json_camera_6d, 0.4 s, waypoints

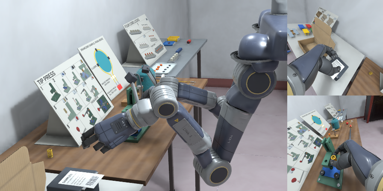R -21 31 1662, -68 52 52, 38 -35 85, 6, tips 16 31 124, 17 60 125, 7 45 63, -10 43 56, -22 42 51. L -140 122 1193, -51 42 75, 72 -27 64, 33, tips 15 -23 125, 24 -71 126, 6 -71 125, -10 -40 66, -21 -39 59. Base. Camera 714, -6 -94 -33
{"right": {"position": [-0.021, 0.031, 1.662], "rotation": [-0.624, -0.780, -0.036, 0.385, -0.348, 0.855], "gripper": 0.006, "thumb": [0.016, 0.031, 0.124], "index": [0.017, 0.060, 0.125], "middle": [0.007, 0.045, 0.063], "ring": [-0.010, 0.043, 0.056], "little": [-0.022, 0.042, 0.051]}, "left": {"position": [-0.140, 0.122, 1.193], "rotation": [-0.476, -0.864, 0.167, 0.720, -0.273, 0.638], "gripper": 0.033, "thumb": [0.015, -0.023, 0.125], "index": [0.024, -0.071, 0.126], "middle": [0.006, -0.071, 0.125], "ring": [-0.010, -0.040, 0.066], "little": [-0.021, -0.039, 0.059]}, "base": [0.000, 0.000, 0.000]}

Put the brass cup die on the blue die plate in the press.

{"right": {"position": [-0.025, 0.097, 1.685], "rotation": [-0.611, -0.791, -0.007, 0.439, -0.346, 0.829], "gripper": 0.000, "thumb": [0.018, 0.048, 0.119], "index": [0.019, 0.044, 0.119], "middle": [0.006, 0.045, 0.063], "ring": [-0.010, 0.043, 0.056], "little": [-0.022, 0.042, 0.051]}, "left": {"position": [-0.140, 0.121, 1.194], "rotation": [-0.475, -0.864, 0.168, 0.720, -0.272, 0.638], "gripper": 0.033, "thumb": [0.015, -0.023, 0.125], "index": [0.024, -0.071, 0.126], "middle": [0.006, -0.071, 0.125], "ring": [-0.010, -0.040, 0.066], "little": [-0.021, -0.039, 0.059]}, "base": [0.000, 0.000, 0.000]}
